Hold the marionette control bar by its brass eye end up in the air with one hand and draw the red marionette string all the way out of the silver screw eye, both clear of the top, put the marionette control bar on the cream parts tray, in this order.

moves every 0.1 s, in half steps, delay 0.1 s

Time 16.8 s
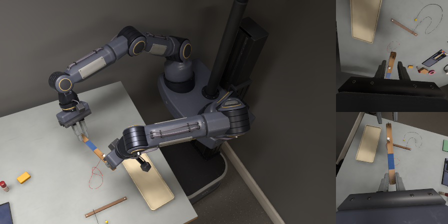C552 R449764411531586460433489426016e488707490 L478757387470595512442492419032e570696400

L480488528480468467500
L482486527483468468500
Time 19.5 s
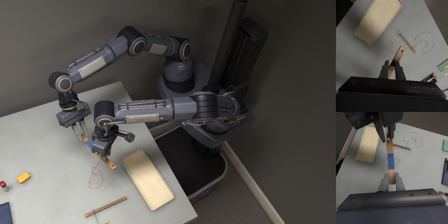C552 R449764411531586460433489426016e488707490 L472763392498599490465490407014e551700409

L501498502500500500497
hold
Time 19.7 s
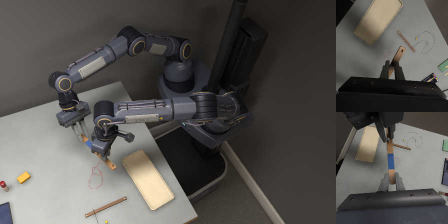C552 R449764411531586460433489426016e488707490 L472763392498599490465490407011e551700409

L502498503500500500497
hold
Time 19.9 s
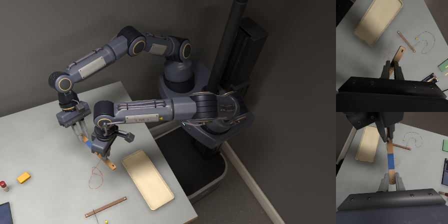C552 R449764411531586460433489426016e488707490 L472763392498599490465490407009e551700409

hold
hold
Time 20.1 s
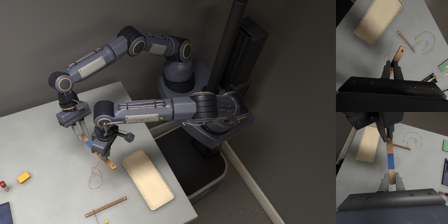C552 R449764411531586460433489426016e488707490 L472763393498599490465490407009e551700409

hold
hold
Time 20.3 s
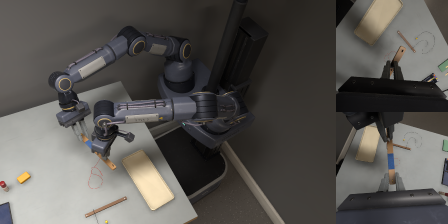C552 R449764411531586460433489426016e488707490 L472763393498599490465490407009e551700409

hold
hold
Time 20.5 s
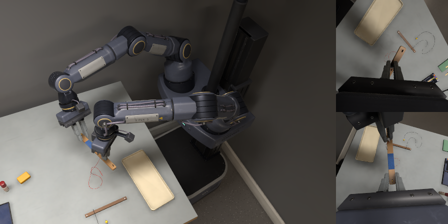C552 R449764411531586460433489426016e488707490 L472763393498599490465490407009e551700409

hold
hold
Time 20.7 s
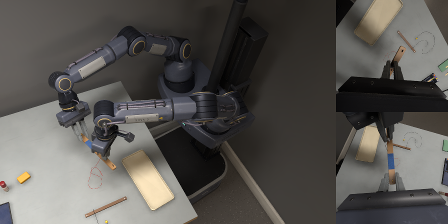C552 R449764411531586460433489426016e488707490 L472763393498599490465490407009e551700409

hold
hold
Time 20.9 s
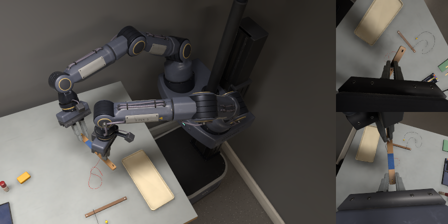C552 R449764411531586460433489426016e488707490 L472763393498599490465490407009e551700409

hold
hold
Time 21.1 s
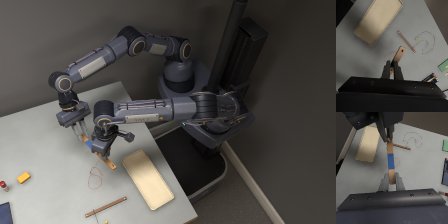C552 R449764411531586460433489426016e488707490 L472763393498599490465490407009e551700409

hold
hold
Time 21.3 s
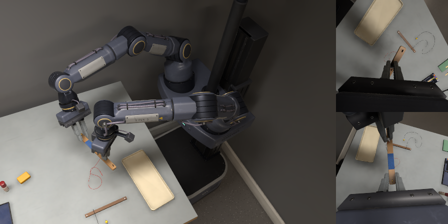C552 R449764411531586460433489426016e488707490 L472763393498599490465490407009e551700409

hold
hold
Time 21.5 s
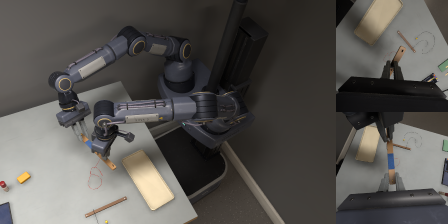C552 R449764411531586460433489426016e488707490 L472763393498599490465490407009e551700409

hold
hold
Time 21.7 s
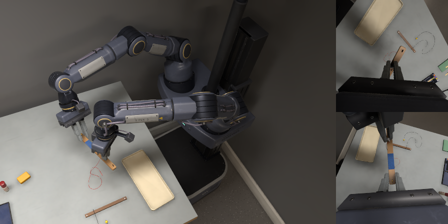C552 R449764411531586460433489426016e488707490 L472763393498599490465490407009e551700409

hold
hold
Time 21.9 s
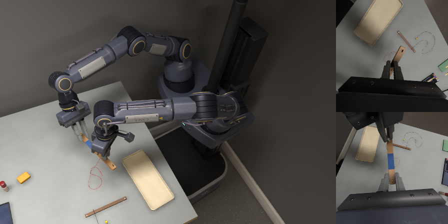C552 R449764411531586460433489426016e488707490 L472763393498599490465490407009e551700409

hold
hold
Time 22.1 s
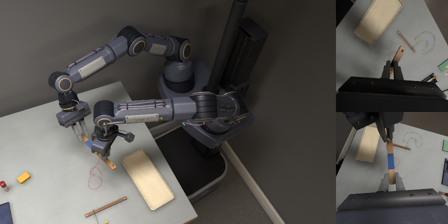C552 R449764411531586460433489426016e488707490 L472763393498599490465490407009e551700409

hold
hold
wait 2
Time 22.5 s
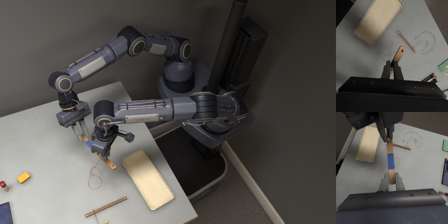C552 R449764411531586460433489426016e488707490 L472763393498599490465490407009e551700409

L502498499500506500500
L503496498499516498500
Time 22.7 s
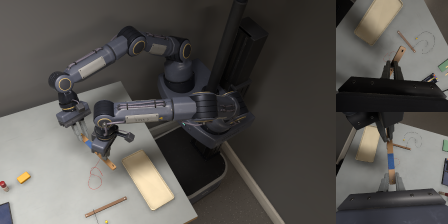C552 R449764411531586460433489426016e488707490 L472763392498599490464490407009e551700409

L505494494499528498500
L506494491496536498500
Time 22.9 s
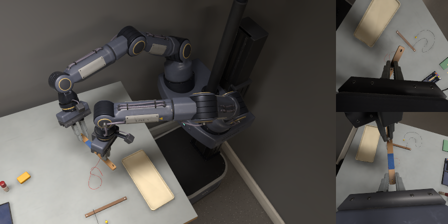C552 R449764411531586460433489426016e488707490 L472763392498599490455490411009e552700409

L505494489496544498500
L503496491497550495500
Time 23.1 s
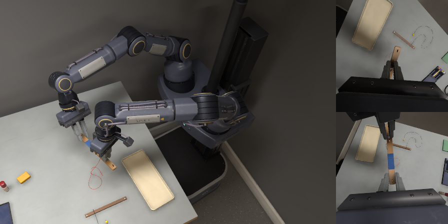C552 R449764411531586460433489426016e488707490 L473762391497599489442489419009e552700408

L501496487497554495500
R501496502 L499496488495552496500
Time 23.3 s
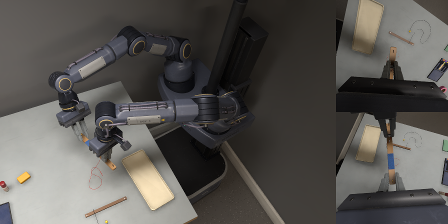C552 R449764411531586460433489426016e488707490 L473762389497599488426490433009e553700407

R500488500497498502500 L495486489493550500500
R499476498491498508500 L494472487488550503500
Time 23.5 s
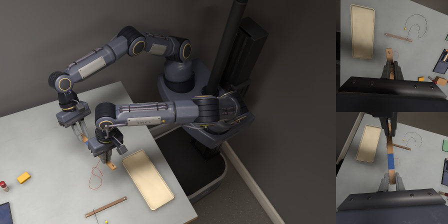C552 R449763411531586459433489426016e488707490 L472761388495599487415489448009e553700407

R494454495482496517500 L492450488481546511500
R492432491474492522500 L492428491476542519500
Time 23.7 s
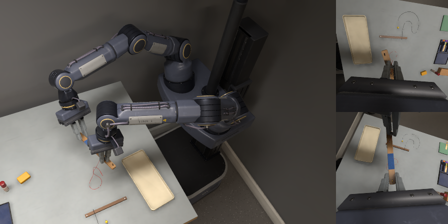C552 R448759410526585455435481426016e489704492 L471757386489598482408483464009e556698407

R489418488469490526500 L489410495471538522500
R488414486466490525500 L489406495467536523500e546466510
